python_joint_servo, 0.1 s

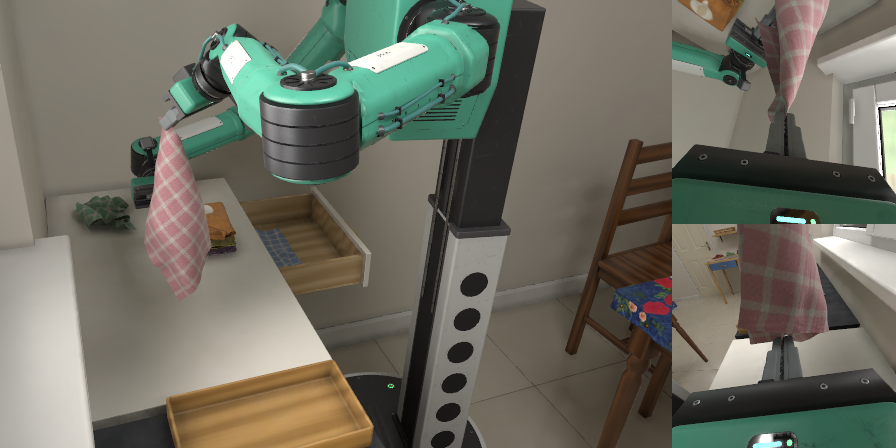R joints 28 26 -47 83 114 -67 -89, 514 -4 991, -23 94 -24, 97 24 2, 2. L joints 89 48 -94 135 48 -56 -120, 506 64 1225, 54 -49 -68, 66 75 -2, 2. Torso joints 837. Base. Camera 491 1159 1633, -23 -84 -49, -97 22 7
right.servo_j([0.494, 0.452, -0.822, 1.445, 1.982, -1.164, -1.552])
right.gripper.move(0.002)
left.servo_j([1.555, 0.836, -1.649, 2.359, 0.831, -0.985, -2.098])
left.gripper.move(0.002)
torso.move(0.837)
base.move(0.000, 0.000, 0.000)

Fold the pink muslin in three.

right.servo_j([0.522, 0.482, -0.848, 1.499, 1.918, -1.133, -1.477])
right.gripper.move(0.003)
left.servo_j([1.545, 0.813, -1.635, 2.379, 0.782, -1.118, -1.952])
left.gripper.move(0.000)
